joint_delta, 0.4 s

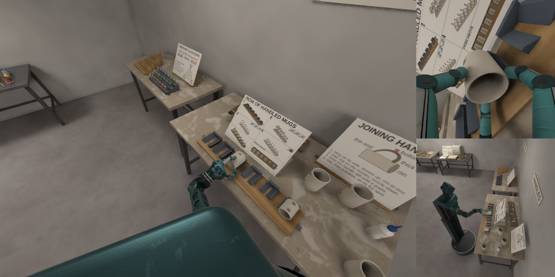R joints -86 21 45 -119 -83 -56, 335 452 59, 90 31 -30, -31 -3 -95, 68, tips 0 -42 152, 37 22 152, -36 21 152. Torso joints 693. Base. Head 70 48. Camera 57 75 766, 23 63 -74, 94 -34 0

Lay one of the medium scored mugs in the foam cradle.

R501512467498490518486t500518495i479483493m521489493 B500500500 E500500
